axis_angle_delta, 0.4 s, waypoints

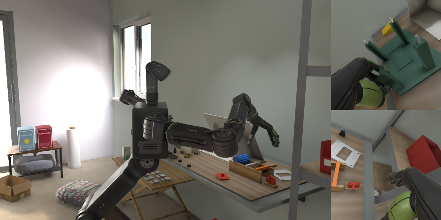R 528 -153 239, 0 0 -100, 100 0 0, 96, tips 15 -12 123, 21 106 124, 4 106 125, -13 107 122, -28 104 102. L 171 647 81, 3 -1 -100, -84 -54 -2, 0, tips 21 -50 120, 28 -71 128, 5 -42 117, -10 -43 56, -22 -42 51. Base. Camera 58 -1393 571, 2 99 -14, 100 -2 0

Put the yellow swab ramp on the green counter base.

right position: -0.1 -0.1 0.0; rotation: 0.28 -0.96 0.05 0.2
left position: -1.9 -1.1 -0.1; rotation: -0.42 0.51 -0.75 1.2; thumb: 0.0 -2.3 -1.5; index: -0.9 3.7 -1.4; middle: 0.0 0.0 0.0; ring: 0.0 0.1 0.0; little: 0.0 0.0 0.0
base: 0.0 0.0 0.0
